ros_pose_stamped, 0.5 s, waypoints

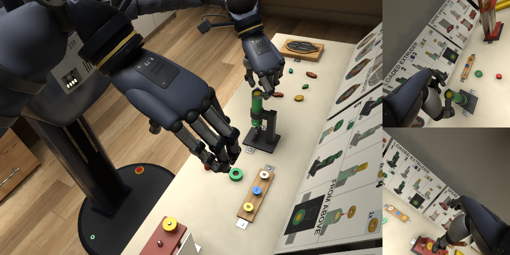R 578 -188 1194, 0 0 -100, 100 0 0, 96, tips 15 -12 123, 21 106 124, 4 106 125, -13 107 122, -28 104 102. L 565 142 1001, 0 0 -100, -77 64 0, 19, tips 17 -23 107, 17 -71 108, 7 -44 74, -10 -41 66, -22 -39 59. Camera 736 -403 1489, -41 56 -72, 88 45 -15
right_pose: {position: {x: 0.5781, y: -0.1878, z: 1.1941}, orientation: {x: -0.707, y: -0.707, z: 0.000, w: 0.000}}
right_gripper: {position: 0.0960}
right_thumb: {thumb_x: 0.0149, thumb_y: -0.0120, thumb_z: 0.1231}
right_index: {index_x: 0.0211, index_y: 0.1056, index_z: 0.1242}
right_middle: {middle_x: 0.0039, middle_y: 0.1063, middle_z: 0.1253}
right_ring: {ring_x: -0.0126, ring_y: 0.1067, ring_z: 0.1216}
right_little: {little_x: -0.0282, little_y: 0.1044, little_z: 0.1022}
left_pose: {position: {x: 0.5654, y: 0.1417, z: 1.0009}, orientation: {x: -0.423, y: 0.906, z: 0.000, w: 0.000}}
left_gripper: {position: 0.0187}
left_thumb: {thumb_x: 0.0167, thumb_y: -0.0233, thumb_z: 0.1067}
left_index: {index_x: 0.0172, index_y: -0.0705, index_z: 0.1077}
left_middle: {middle_x: 0.0065, middle_y: -0.0435, middle_z: 0.0738}
left_ring: {ring_x: -0.0102, ring_y: -0.0405, ring_z: 0.0657}
left_little: {little_x: -0.0215, little_y: -0.0393, little_z: 0.0591}

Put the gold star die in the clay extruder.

right_pose: {position: {x: 0.5781, y: -0.1882, z: 1.1940}, orientation: {x: -0.707, y: -0.707, z: 0.000, w: 0.000}}
left_pose: {position: {x: 0.5878, y: 0.0531, z: 1.0063}, orientation: {x: -0.423, y: 0.906, z: 0.001, w: 0.000}}
left_gripper: {position: 0.0190}
left_thumb: {thumb_x: 0.0164, thumb_y: -0.0232, thumb_z: 0.1066}
left_index: {index_x: 0.0172, index_y: -0.0713, index_z: 0.1076}
left_middle: {middle_x: 0.0065, middle_y: -0.0436, middle_z: 0.0737}
left_ring: {ring_x: -0.0105, ring_y: -0.0405, ring_z: 0.0660}
left_little: {little_x: -0.0212, little_y: -0.0392, little_z: 0.0587}
